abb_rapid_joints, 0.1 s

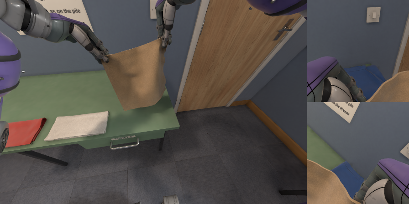R joints 134 44 -71 107 81 -84 48, 531 -94 1129, 2 8 -100, 95 30 5, 0, tips 15 38 126, 19 51 126, 4 49 126, -12 47 122. L joints 91 36 -25 115 66 -95 62, 528 92 1095, -2 -56 -83, -100 4 0, 0, tips 15 -37 126, 21 -52 126, 5 -51 127, -13 -47 122. Torso joints 369. Base. Head -9 49. Camera 181 -12 1246, 65 -10 -75, -15 -99 0
T_ROB_R: MoveAbsJ [133.9,44.1,-71.3,107.5,81.0,-83.9,48.2], vmax, fine, tool0;
T_ROB_R: g_MoveTo 0.0;
T_ROB_R: Set_thumb [14.8,37.9,125.9];
T_ROB_R: Set_index [19.1,51.1,125.7];
T_ROB_R: Set_middle [4.2,49.2,125.8];
T_ROB_R: Set_ring [-12.4,47.0,121.9];
T_ROB_L: MoveAbsJ [91.4,35.7,-24.5,115.0,66.1,-94.8,62.3], vmax, fine, tool0;
T_ROB_L: g_MoveTo 0.0;
T_ROB_L: Set_thumb [15.1,-37.0,125.6];
T_ROB_L: Set_index [21.4,-52.1,125.8];
T_ROB_L: Set_middle [4.9,-50.6,127.1];
T_ROB_L: Set_ring [-12.7,-46.5,121.7];
Set_torso [369.3];
Set_base [0.0,0.0,0.0];
Set_head [-8.7,48.7];

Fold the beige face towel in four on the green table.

T_ROB_R: MoveAbsJ [133.9,44.5,-72.2,109.6,78.8,-86.5,57.6], vmax, fine, tool0;
T_ROB_R: Set_thumb [17.2,61.5,117.2];
T_ROB_R: Set_index [19.3,38.7,121.0];
T_ROB_R: Set_middle [4.6,43.4,122.9];
T_ROB_R: Set_ring [-12.5,46.9,121.9];
T_ROB_L: MoveAbsJ [95.4,35.2,-26.9,115.1,65.0,-98.9,63.7], vmax, fine, tool0;
T_ROB_L: Set_thumb [16.8,-60.3,116.8];
T_ROB_L: Set_index [20.2,-41.3,121.4];
T_ROB_L: Set_middle [4.8,-41.8,122.5];
T_ROB_L: Set_ring [-12.6,-47.2,121.7];
